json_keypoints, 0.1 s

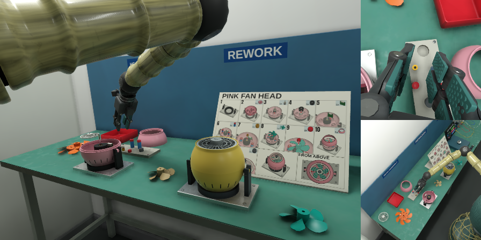R 804 172 144, 20 55 -81, 93 -36 -1, 30. Base. Camera 84 -605 366, 82 53 -21, 53 -85 -7
{"arm": {"points": [779.8, 105.2, 241.4, 780.6, 180.6, 144.7, 827.3, 162.7, 144.1]}, "base": [0.0, 0.0, 0.000]}

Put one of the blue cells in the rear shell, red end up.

{"arm": {"points": [807.6, 118.6, 230.3, 820.0, 192.4, 133.2, 863.6, 168.0, 133.0]}}
